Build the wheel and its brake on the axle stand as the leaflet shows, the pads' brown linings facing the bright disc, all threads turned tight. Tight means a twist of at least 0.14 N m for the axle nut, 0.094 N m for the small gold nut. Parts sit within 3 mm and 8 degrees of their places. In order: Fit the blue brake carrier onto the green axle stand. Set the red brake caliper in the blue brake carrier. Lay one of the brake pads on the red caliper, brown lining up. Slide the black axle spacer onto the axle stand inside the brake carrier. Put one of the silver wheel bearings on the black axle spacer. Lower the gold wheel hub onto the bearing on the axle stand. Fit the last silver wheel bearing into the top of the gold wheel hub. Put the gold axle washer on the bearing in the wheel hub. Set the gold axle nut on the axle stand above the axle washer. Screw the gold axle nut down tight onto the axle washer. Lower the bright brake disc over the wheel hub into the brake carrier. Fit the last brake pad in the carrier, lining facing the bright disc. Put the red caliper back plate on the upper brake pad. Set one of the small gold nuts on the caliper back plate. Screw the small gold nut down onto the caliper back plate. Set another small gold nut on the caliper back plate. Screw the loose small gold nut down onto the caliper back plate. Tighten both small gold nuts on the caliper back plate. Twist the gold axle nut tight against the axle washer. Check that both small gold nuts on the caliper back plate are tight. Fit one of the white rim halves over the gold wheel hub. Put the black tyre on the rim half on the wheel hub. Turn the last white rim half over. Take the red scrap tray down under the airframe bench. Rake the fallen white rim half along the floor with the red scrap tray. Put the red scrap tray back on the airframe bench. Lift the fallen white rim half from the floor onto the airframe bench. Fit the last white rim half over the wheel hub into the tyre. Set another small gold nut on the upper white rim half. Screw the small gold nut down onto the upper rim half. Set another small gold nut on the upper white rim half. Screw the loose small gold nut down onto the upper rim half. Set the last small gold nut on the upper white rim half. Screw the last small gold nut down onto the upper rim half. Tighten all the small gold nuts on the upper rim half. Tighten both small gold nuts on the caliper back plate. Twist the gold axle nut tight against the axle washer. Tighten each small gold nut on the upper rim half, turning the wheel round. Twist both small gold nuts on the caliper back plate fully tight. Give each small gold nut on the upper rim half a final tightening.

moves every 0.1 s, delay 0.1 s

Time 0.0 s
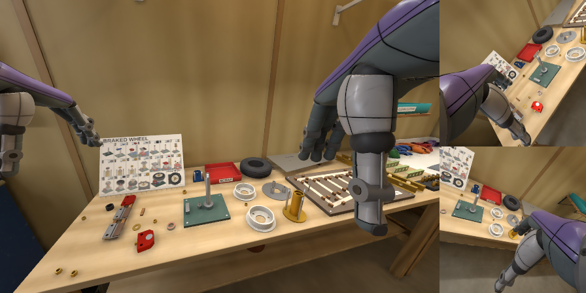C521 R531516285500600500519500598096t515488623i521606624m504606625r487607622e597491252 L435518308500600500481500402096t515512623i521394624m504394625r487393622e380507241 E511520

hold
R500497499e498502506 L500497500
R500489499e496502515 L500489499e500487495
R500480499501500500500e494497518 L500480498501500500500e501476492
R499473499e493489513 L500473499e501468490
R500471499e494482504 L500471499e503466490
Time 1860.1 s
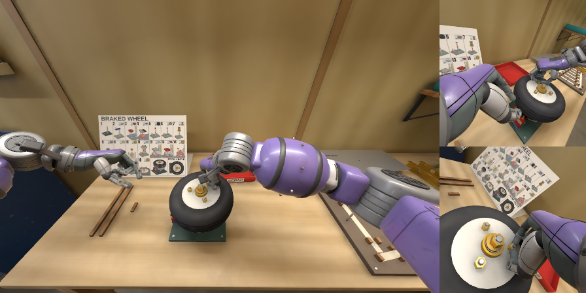C535 R493591335500600501448499585002t515535606i518558608m507545563r490543556e579553293 L440573324567567468457500410009t515470625i515436625m506456574r490460566e379546247 E500534

Rt501497500i500503500
Rt501497500i500503500
Rt501492502i499508500m500499504r500498504
Rt501495501i499508500m500498507r500497506
Rt501498500i498507500m500498507r500497507
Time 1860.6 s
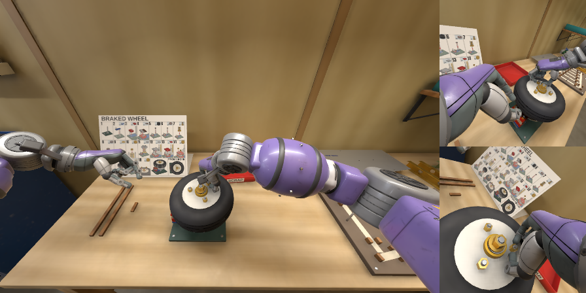C535 R493591335500600501448499585012t516528607i518565608m507544566r490542558e578553293 L440573324567567468457500410009t515470625i515436625m506456574r490460566e379546247 E500534

Rt501500499m500500506r500499505
Rt501500499m500501504r500500504
R500499500t501501499m500501503
R500497500t500503499i500497499m500500501r500500501
R500495500t500506499i501494498m500500497r500500497
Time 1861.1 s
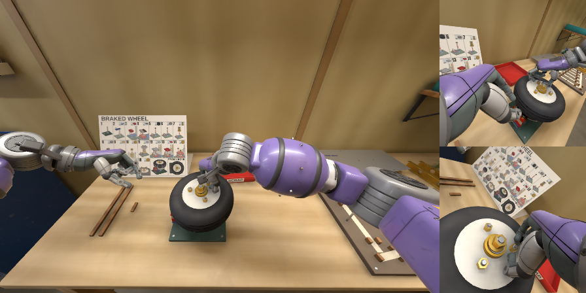C535 R493591334500600500448499585014t517528606i517570608m507544574r490540565e578553293 L440573324567567468457500410009t515470625i515436625m506456574r490460566e379546247 E500534

R500493500t501508498i502491497
R500490500t500497501i500500501m500500501r500500501e500491502
R500487500r500500503
R500484500
R500483500
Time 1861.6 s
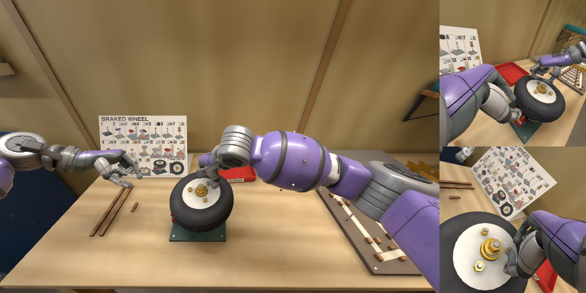C535 R493586335500600501448499585011t517529606i518566607m507544573r490540565e578551294 L440574324567567468457500410009t515470625i515436625m506456574r490460566e379546247 E500534

R500482500
R500484500
R500487500
R500492500
R500496500
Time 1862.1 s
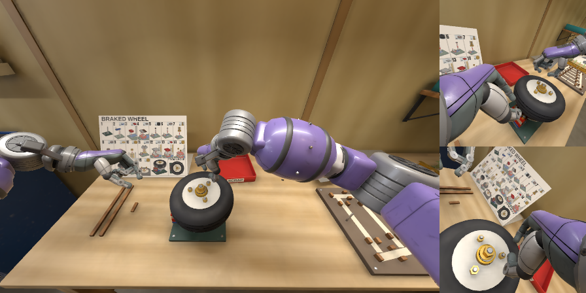C535 R493578335500600501448499585013t517527606i517566608m507544574r490540566e578547295 L440574324567567468457500410009t515470625i515436625m506456574r490460566e379546247 E500534

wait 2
Rt500499501i499501502
Rt501494509i498509511
Rt500480517i497523517
Rt499470516i498531513
Rt500471507i500524504
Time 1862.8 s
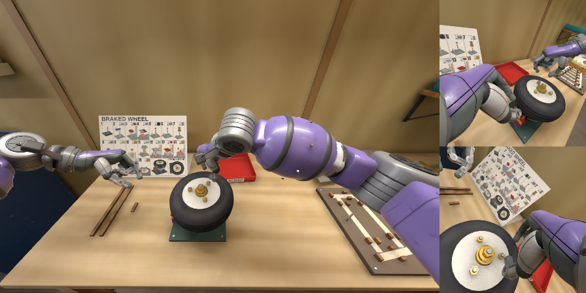C535 R493578335500600501448499585027t518519617i515578620m507544574r490540566e578546295 L440574324567567468457500410009t515470625i515436625m506456574r490460566e379546247 E500534

Rt498481499i501514498
Rt498490498
hold
hold
hold
R500500496505495498500t500505501i500495500
